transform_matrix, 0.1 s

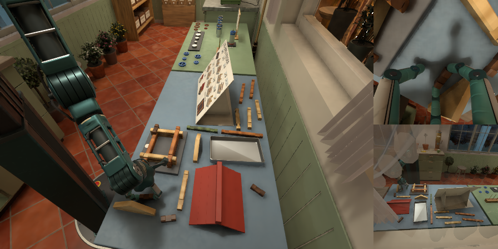R 142 -318 19, 0 0 -100, -56 -83 0, 56, tips 0 -35 152, 32 18 153, -32 18 153. Base. Camera 103 -655 666, 39 58 -71, 81 -58 -3
matrix: 0.832 -0.555 0.001 0.142 -0.555 -0.832 -0.002 -0.318 0.002 0.001 -1.000 0.019; gripper: 0.056; thumb: 0.000 -0.035 0.152; index: 0.032 0.018 0.153; middle: -0.032 0.018 0.153
base: 0.000 0.000 0.000

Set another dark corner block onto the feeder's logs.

matrix: 0.832 -0.555 0.001 0.142 -0.555 -0.832 0.000 -0.318 0.001 0.000 -1.000 0.019; gripper: 0.025; thumb: 0.000 -0.024 0.148; index: 0.015 0.008 0.147; middle: -0.015 0.008 0.147
